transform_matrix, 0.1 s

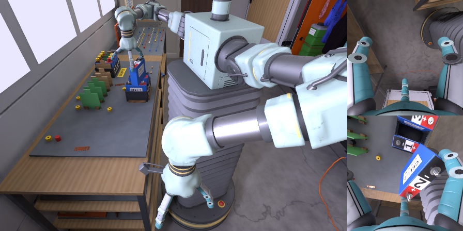R 319 -378 283, 0 -1 -100, -83 56 -1, 142, tips 0 -112 126, 75 36 143, -66 35 147. L 334 418 235, 0 0 -100, 0 -100 0, 142, tips 0 82 147, 71 -41 147, -71 -41 147. Base. Camera 438 640 729, -27 -72 -64, -94 34 1
right matrix: -0.556 -0.831 0.004 0.319 -0.831 0.556 -0.006 -0.378 0.003 -0.007 -1.000 0.283; gripper: 0.142; thumb: 0.000 -0.112 0.126; index: 0.075 0.036 0.143; middle: -0.066 0.035 0.147
left matrix: 1.000 0.002 -0.002 0.334 0.002 -1.000 0.000 0.418 -0.002 0.000 -1.000 0.235; gripper: 0.142; thumb: 0.000 0.082 0.147; index: 0.071 -0.041 0.147; middle: -0.071 -0.041 0.147
base: 0.000 0.000 0.000

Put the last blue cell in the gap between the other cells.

right matrix: -0.727 -0.687 -0.009 0.311 -0.687 0.727 0.001 -0.397 0.006 0.007 -1.000 0.287; index: 0.057 0.033 0.148; middle: -0.044 0.033 0.150
left matrix: 1.000 0.002 -0.002 0.333 0.002 -1.000 -0.002 0.418 -0.002 0.002 -1.000 0.235
